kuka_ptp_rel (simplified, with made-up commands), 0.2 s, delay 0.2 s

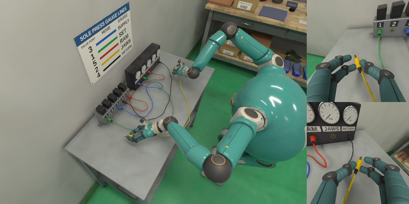R joints 147 26 -122 98 -109 82 26, 606 -63 82, 71 -45 -54, -36 -89 28, 11, tips 0 -12 147, 12 22 146, -12 10 144. L joints 120 115 -110 125 -150 58 -13, 535 528 83, 71 44 -54, 35 -90 -27, 11, tips 0 12 146, 12 -23 146, -12 -10 144. Torso joints 378. Base. Camera 182 844 945, 35 -51 -78, -82 -57 1

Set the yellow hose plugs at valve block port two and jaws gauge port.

R: PTP_REL {A1 -2.40, A2 3.92, A3 -1.39, A4 -1.75, A5 -9.94, A6 -11.57, A7 -5.82}
R: GRIP(0.0)
L: PTP_REL {A1 -1.30, A2 -5.04, A3 0.95, A4 -6.81, A5 1.98, A6 -10.01, A7 -5.97}
L: GRIP(0.0)
